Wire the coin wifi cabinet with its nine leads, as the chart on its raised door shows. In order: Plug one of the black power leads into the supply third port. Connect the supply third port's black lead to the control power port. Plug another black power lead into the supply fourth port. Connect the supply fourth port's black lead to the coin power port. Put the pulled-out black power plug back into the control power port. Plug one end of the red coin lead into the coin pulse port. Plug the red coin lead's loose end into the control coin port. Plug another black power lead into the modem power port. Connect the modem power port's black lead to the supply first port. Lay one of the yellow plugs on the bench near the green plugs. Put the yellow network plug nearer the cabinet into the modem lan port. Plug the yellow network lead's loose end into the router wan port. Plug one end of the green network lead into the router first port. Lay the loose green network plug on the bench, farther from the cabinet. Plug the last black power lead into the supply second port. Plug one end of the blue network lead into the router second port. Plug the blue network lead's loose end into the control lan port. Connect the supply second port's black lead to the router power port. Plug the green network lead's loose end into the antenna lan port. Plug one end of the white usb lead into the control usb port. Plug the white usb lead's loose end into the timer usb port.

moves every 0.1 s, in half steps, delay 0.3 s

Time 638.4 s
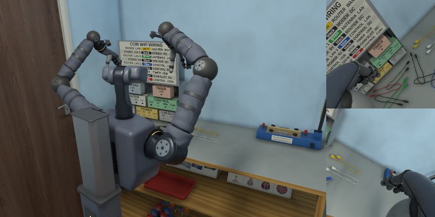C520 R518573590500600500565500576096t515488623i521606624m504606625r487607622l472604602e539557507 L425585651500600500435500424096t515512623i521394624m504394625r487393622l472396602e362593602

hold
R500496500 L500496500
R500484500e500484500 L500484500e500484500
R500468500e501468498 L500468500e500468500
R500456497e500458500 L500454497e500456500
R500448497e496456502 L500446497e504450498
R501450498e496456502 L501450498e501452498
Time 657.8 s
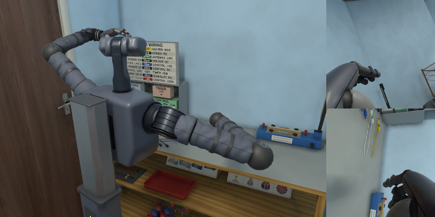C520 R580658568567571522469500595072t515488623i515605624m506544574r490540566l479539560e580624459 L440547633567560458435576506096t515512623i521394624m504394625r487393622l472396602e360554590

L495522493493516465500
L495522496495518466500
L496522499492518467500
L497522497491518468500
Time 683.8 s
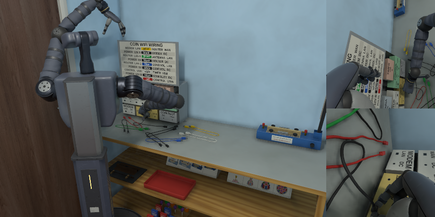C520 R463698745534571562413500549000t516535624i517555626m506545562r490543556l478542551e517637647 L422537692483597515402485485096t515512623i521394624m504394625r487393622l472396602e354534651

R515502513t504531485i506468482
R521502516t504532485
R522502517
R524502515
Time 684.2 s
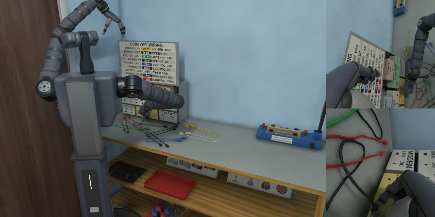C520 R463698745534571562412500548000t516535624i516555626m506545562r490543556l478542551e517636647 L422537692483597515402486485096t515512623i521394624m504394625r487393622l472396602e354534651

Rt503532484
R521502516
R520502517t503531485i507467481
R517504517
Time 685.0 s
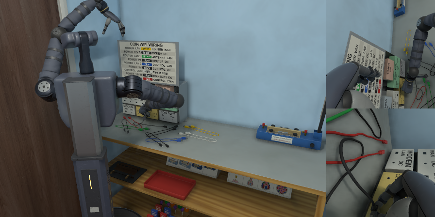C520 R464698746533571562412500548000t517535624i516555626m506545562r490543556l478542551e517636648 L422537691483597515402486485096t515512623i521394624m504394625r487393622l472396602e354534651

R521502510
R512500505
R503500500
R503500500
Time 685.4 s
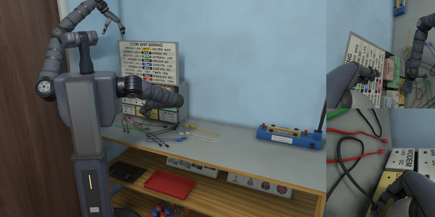C520 R464698747533571562412499548000t517536623i516556626m506545562r490543556l478542551e517636648 L422537691483597515402486485096t515512623i521394624m504394625r487393622l472396602e354534651

hold
hold
hold
Rt502524490i505474487
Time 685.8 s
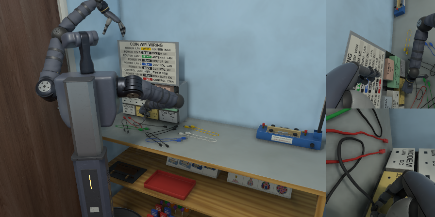C520 R464698746534571562413500548000t517535623i516556626m506545562r490543556l478542551e517636648 L423537692483597515402485485096t515512623i521394624m504394625r487393622l472396602e354534652

Rt501509498i502491497
Rt500499500i500501500
Rt500498500i499502500
Rt500497499i499502499
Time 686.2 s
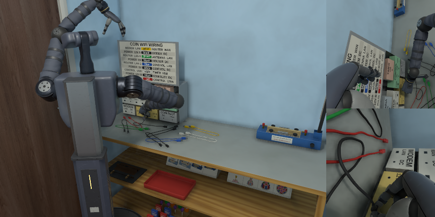C520 R464698746534571562413500548001t517535624i517556626m506545562r490543556l478542551e517636648 L422537692483597515402485485096t515512623i521394624m504394625r487393622l472396602e354534652

Rt500496499i499503499
Rt499494500i499508499m500499505r500498504l500498504
Ri499509499m500499504r500499504l500499503
Rt499497501i500505500m500499508r500498507l501498506
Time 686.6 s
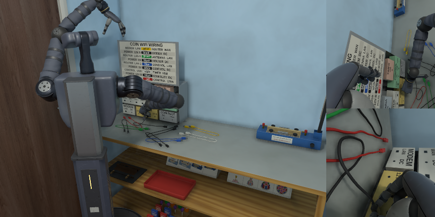C520 R465698746535571562413500549006t517532623i516560625m506545562r490543556l478542551e517636648 L423537692483597515402485485096t515512623i521394624m504394625r487393622l472396602e354534651

Rt499499501m500500505l500500503
Ri500499501r500499505l500500503
Rm500500502r500500502l500500502
R498498499m500500502r500500502
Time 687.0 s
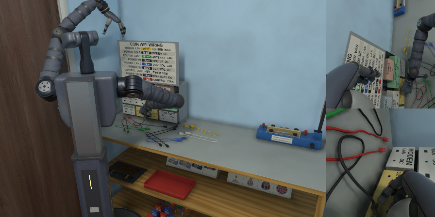C520 R465698746535571562413500549014t516527624i515568625m507543570r490540563l478540556e517636648 L423537692483597515402485485096t515512623i521394624m504394625r487393622l472396602e354534651

R495494493m500500502
R491488486500502500500m500500502l501500501
R487478475504510498500
R482470466508518497500l500499501
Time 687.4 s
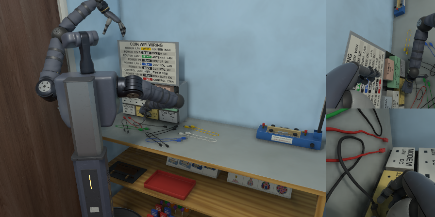C520 R464697746535571562413500549013t515527624i515567626m507544572r490540566l478540558e517636648 L423537692483597515402485485096t515512623i521394624m504394625r487393622l472396602e354534651

R487468463511528496500l500499501
R495468464513534498500
R505472464513538498500e489526488
R515478465508540499500
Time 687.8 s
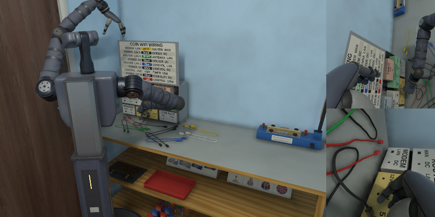C520 R462692739543567560419499559013t515527624i515567626m507543574r490540566l478539559e517641643 L423537692483597515402485485096t515512623i521394624m504394625r487393622l472396602e354534651

R525482469507540501500
R529486470504540501500
R534488474503540503500
R537492476500538503500
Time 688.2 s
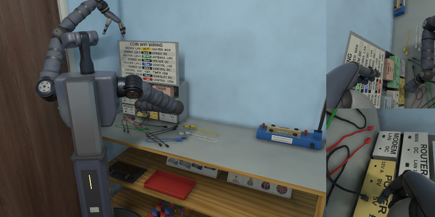C520 R465686732559563550439494579013t515527624i515567626m507543574r490540566l479539560e516646641 L422537692483597515402485485096t515512623i521394624m504394625r487393622l472396602e354534651

R538494480500538503500
R538498480499540504500
R541498480499540504500
R541498480496540505500
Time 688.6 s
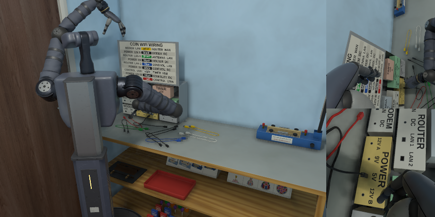C520 R474684726569564533464491593013t515527624i515567626m507543574r490540566l479539560e513649640 L423537692483597515402485485096t515512623i521394624m504394625r487393622l472396602e354534651

R541498480496540505500
R543500481496538505500e491502508
R543504481495538503500
R543508484493538505500
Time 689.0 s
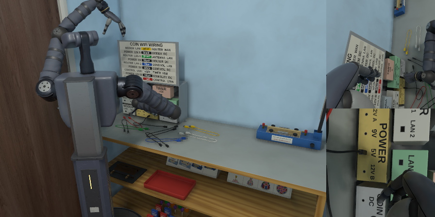C520 R483684721573568510494492599013t515527624i515567626m507543574r490540566l479539560e511651640 L423537692483597515402485485096t515512623i521394624m504394625r487393622l472396602e354534651

R536518486493538505500
R530524489492536503500
R519524493493528502500
R507518498496518502500
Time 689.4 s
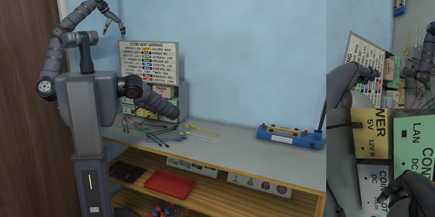C520 R491686716570570487522496597013t515527624i515567626m507543574r490540566l479539560e509652641 L423537692483597515402485485096t515512623i521394624m504394625r487393622l472396602e354534652

R502510501
R500504500500502500500
hold
hold
